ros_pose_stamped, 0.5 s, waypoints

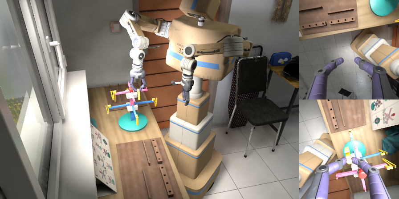R 411 -186 338, 2 -1 -100, 56 -83 2, 6, tips 0 -11 144, 0 11 146. L 357 120 349, 0 -1 -100, -72 -69 0, 27, tips 0 22 146, 0 -22 147. Base. Camera 1419 688 1177, -65 -51 -57, -61 79 -1
right_pose: {position: {x: 0.4107, y: -0.1855, z: 0.3383}, orientation: {x: 0.956, y: 0.295, z: 0.009, w: 0.006}}
right_gripper: {position: 0.0062}
right_thumb: {thumb_x: 0.0000, thumb_y: -0.0115, thumb_z: 0.1444}
right_index: {index_x: 0.0000, index_y: 0.0114, index_z: 0.1459}
left_pose: {position: {x: 0.3566, y: 0.1202, z: 0.3492}, orientation: {x: 0.921, y: -0.391, z: 0.003, w: 0.002}}
left_gripper: {position: 0.0272}
left_thumb: {thumb_x: 0.0000, thumb_y: 0.0218, thumb_z: 0.1460}
left_index: {index_x: 0.0000, index_y: -0.0220, index_z: 0.1470}
base: {forward: 0.0000, left: 0.0000, turn_left: 0.000}

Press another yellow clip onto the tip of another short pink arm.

right_pose: {position: {x: 0.4204, y: -0.1862, z: 0.3165}, orientation: {x: 0.947, y: 0.320, z: 0.015, w: 0.003}}
right_gripper: {position: 0.0000}
right_thumb: {thumb_x: 0.0000, thumb_y: 0.0168, thumb_z: 0.1270}
right_index: {index_x: 0.0000, index_y: -0.0326, index_z: 0.1139}
left_pose: {position: {x: 0.3563, y: 0.1199, z: 0.3494}, orientation: {x: 0.921, y: -0.390, z: 0.003, w: 0.002}}
left_gripper: {position: 0.0276}
left_thumb: {thumb_x: 0.0000, thumb_y: 0.0223, thumb_z: 0.1457}
left_index: {index_x: 0.0000, index_y: -0.0219, index_z: 0.1470}
